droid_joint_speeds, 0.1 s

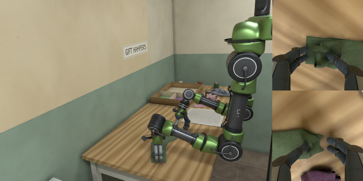R joints -11 -4 117 29 -87 134, 446 -103 802, -2 -3 -100, -48 -88 4, 45, tips 0 -32 146, 12 31 147, -12 31 147. L joints 11 0 112 37 -99 115, 467 239 801, -2 4 -100, 44 -90 -4, 47, tips 0 32 145, 12 -31 147, -12 -32 147. Torso joints 568. Base. Camera 20 1164 1500, 49 -82 -29, -87 -49 -8

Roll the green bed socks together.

[-0.08, 0.10, -0.07, -0.18, -0.20, 0.11, 0.64, 0.000, 0.000, 0.000, 0.000, 0.000, 0.000, 0.000, 0.000, 0.000, -0.10, 0.04, 0.01, -0.21, -0.09, 0.07, 0.64, 0.000, 0.000, 0.000, 0.000, 0.000, 0.000, 0.000, 0.000, 0.000, 0.000, 0.000, 0.000, 0.00]
